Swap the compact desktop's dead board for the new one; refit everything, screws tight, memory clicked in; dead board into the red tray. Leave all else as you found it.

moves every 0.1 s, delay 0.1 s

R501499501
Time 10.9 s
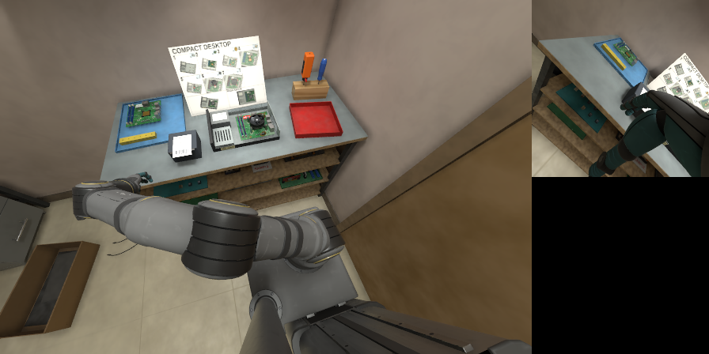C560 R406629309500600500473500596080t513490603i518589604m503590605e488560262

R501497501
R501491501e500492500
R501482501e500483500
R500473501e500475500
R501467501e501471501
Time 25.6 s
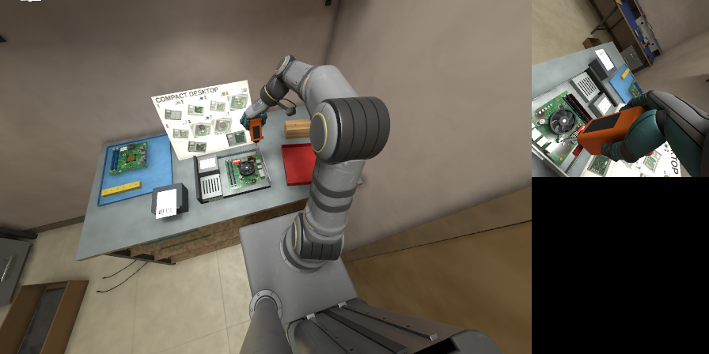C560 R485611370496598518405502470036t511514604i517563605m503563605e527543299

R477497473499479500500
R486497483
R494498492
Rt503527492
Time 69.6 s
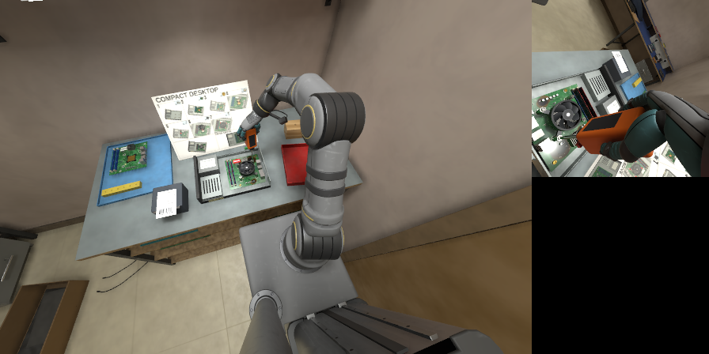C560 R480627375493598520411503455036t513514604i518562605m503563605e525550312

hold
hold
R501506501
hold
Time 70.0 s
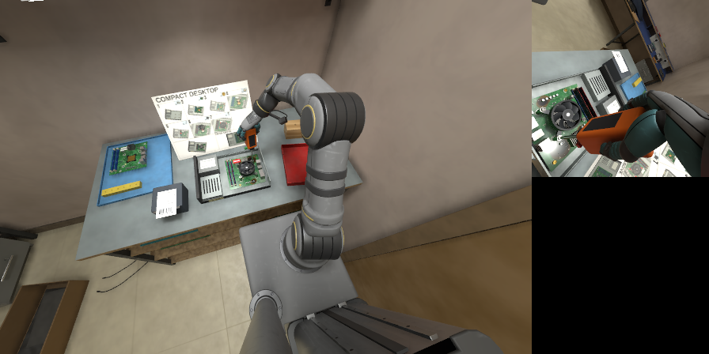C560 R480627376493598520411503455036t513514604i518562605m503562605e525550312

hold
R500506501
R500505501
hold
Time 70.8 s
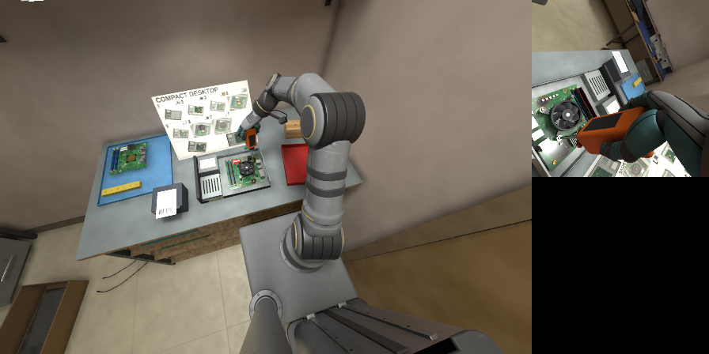C560 R480627375493598520411503455036t513514604i518562605m503562605e525549312

hold
hold
hold
hold
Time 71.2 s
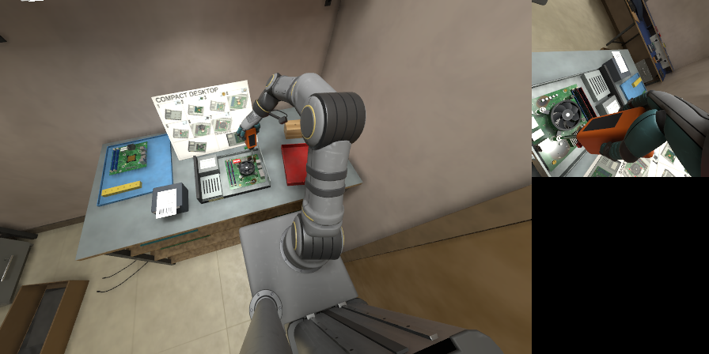C560 R480627376493598520411503455036t513514604i518562605m503562605e525549312

hold
R501506501
hold
hold
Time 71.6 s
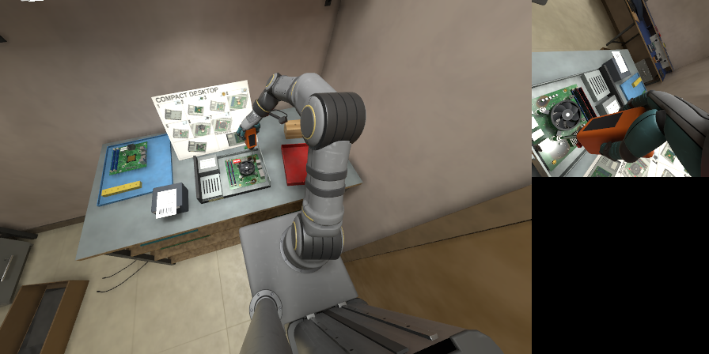C560 R480626376493598520411503455036t513514604i518562605m503562605e525549312

hold
hold
hold
hold
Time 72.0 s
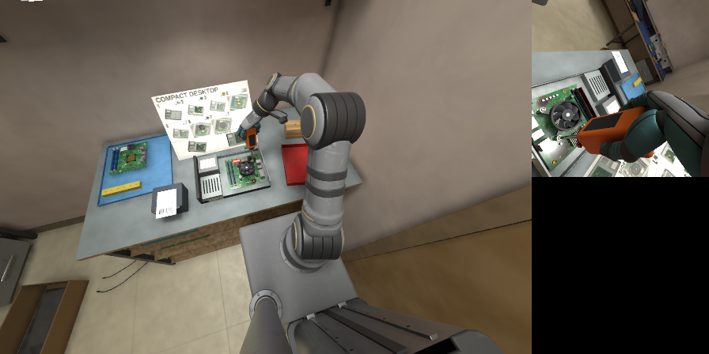C560 R480626375493598520411503455036t513514604i518562605m503562605e525549312

R500506501
hold
hold
hold
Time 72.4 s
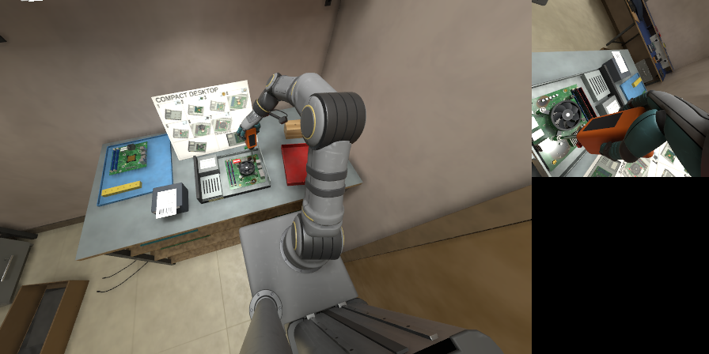C560 R480626375493598520411503455036t513514604i518562605m503562605e525549312

hold
hold
R500503501
R500499501
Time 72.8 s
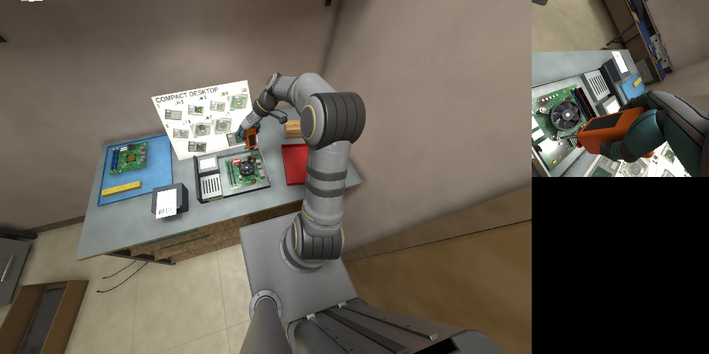C560 R480626375493598520411503455036t513514604i518562605m503562605e525549312

R500493501
R501488503
R503484515
R506486527
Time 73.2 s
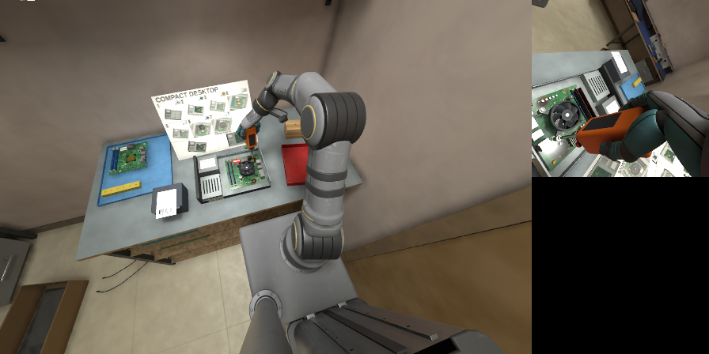C560 R480625375493598520411503455036t514514604i518562605m503562605e525549311

R508496535
R508507534
R506518523
R503524512
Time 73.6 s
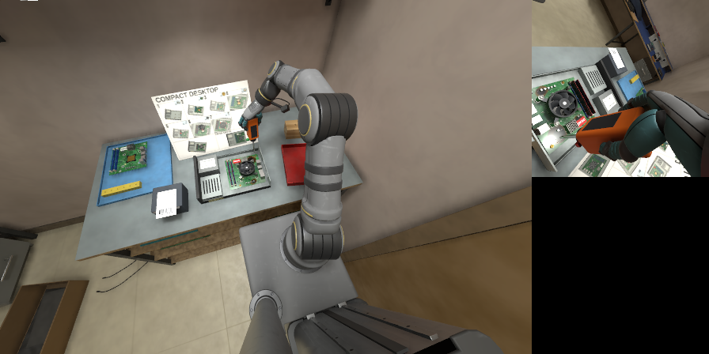C560 R482623385493598519411503454036t514514604i518562605m503562605e525554318

R501524503
R501519500t501528492i498483496m501491498
R501511500
hold
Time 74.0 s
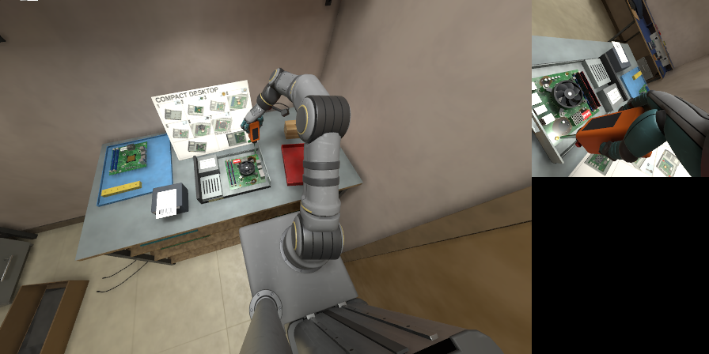C560 R483631388493598520411503455036t514514604i518562605m504562605e525558322

hold
R500499499
R500499499
hold
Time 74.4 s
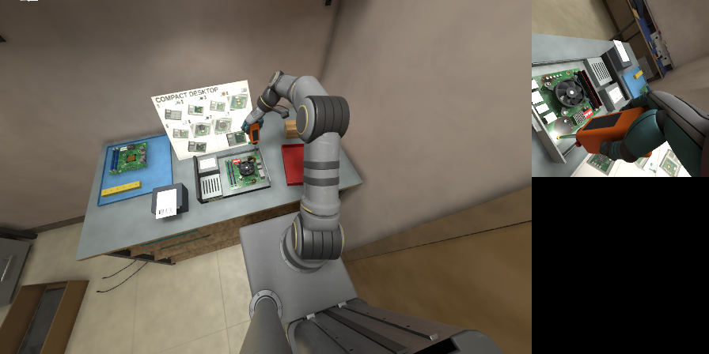C560 R483632388493598520411503455036t514514604i517563605m504563606e525559322

R500500500
R500503500
R499505500
R499506500
R500505500t500527492
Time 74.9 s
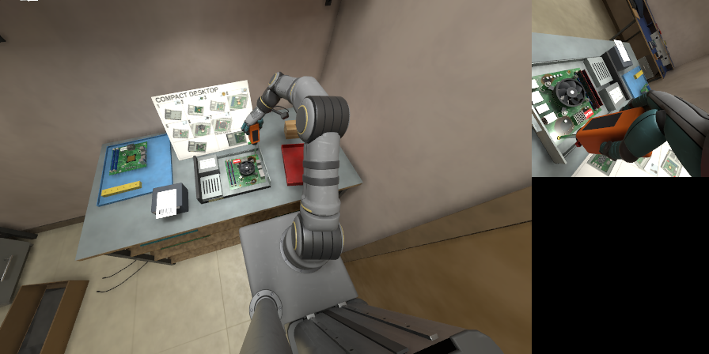C560 R483633388493598520411503455036t514514604i517563605m504563606e525559322

R501504500
R501503500
hold
hold
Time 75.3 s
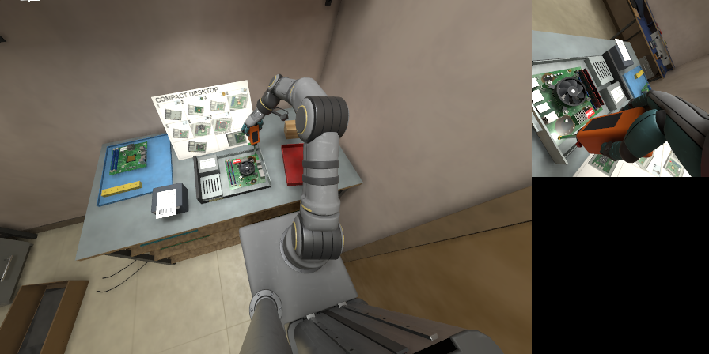C560 R483635388493598520411503455036t513514604i517563605m504563606e525559323

hold
R501503500
R501504500
R501505500
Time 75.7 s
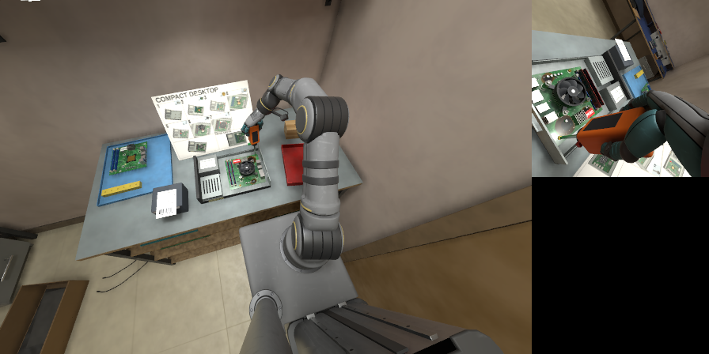C560 R482635388493598520411503455036t512514604i516563605m504563606e525559323

hold
R500505500
R500506500
hold
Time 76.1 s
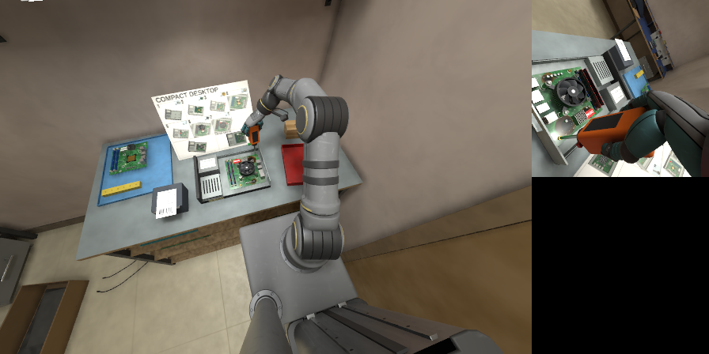C560 R482635388493598520411503455036t512514604i516563605m504563606e525559323

R501506501
hold
hold
hold
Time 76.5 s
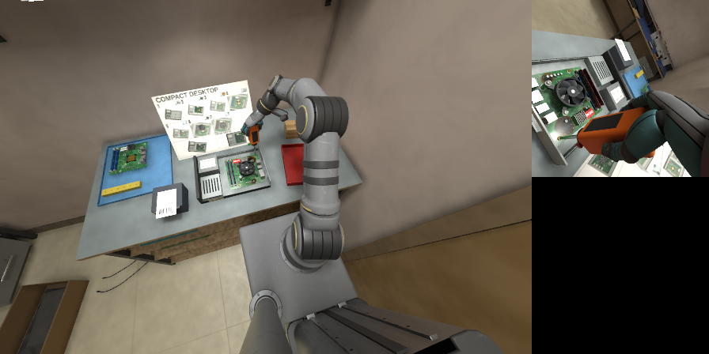C560 R482635388492598520411503455036t511514604i516563605m504563605e525559323

hold
R501506501t504527493i501482496m500490497
hold
hold
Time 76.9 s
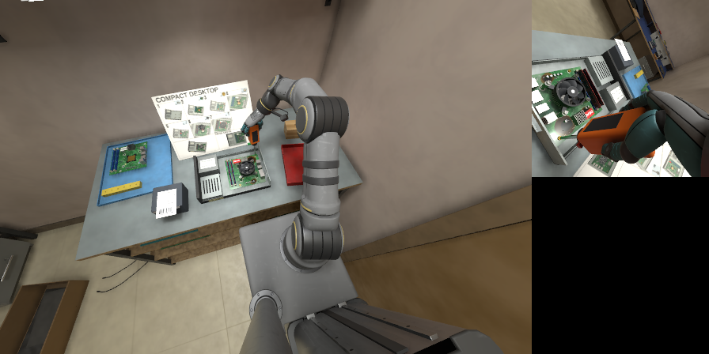C560 R482635388492598520411502455036t511514604i517563605m504563605e525559323

hold
R501506501
hold
hold
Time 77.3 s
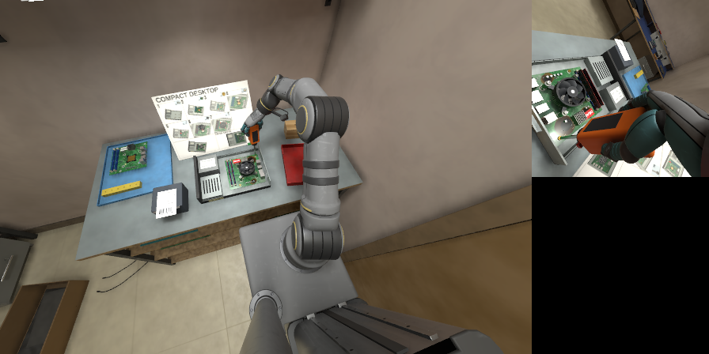C560 R482635388492598520411503455036t511514604i518562605m504563605e525559323

hold
hold
R501506501
Rt505527493i499483496
